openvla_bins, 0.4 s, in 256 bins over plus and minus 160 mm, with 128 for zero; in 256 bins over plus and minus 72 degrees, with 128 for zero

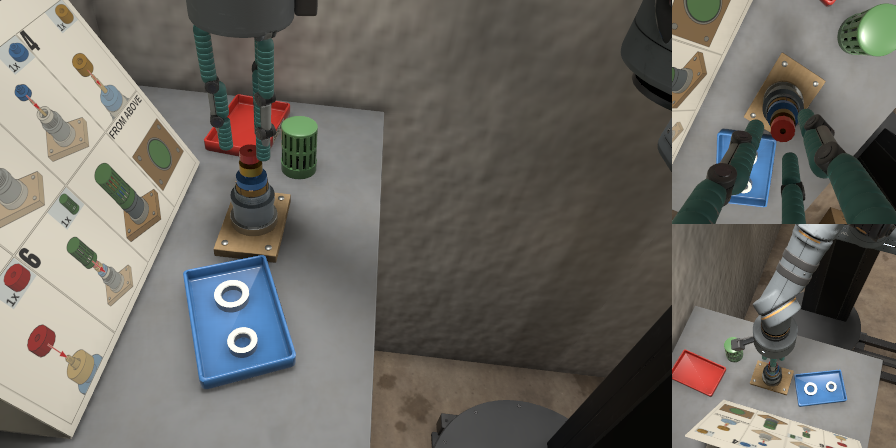R -100 -101 574, -7 71 70, 35 -64 69, 39. Base. Camera 485, 7 -71 -70

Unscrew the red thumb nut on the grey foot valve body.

127 135 135 127 133 133 78 128 128 128
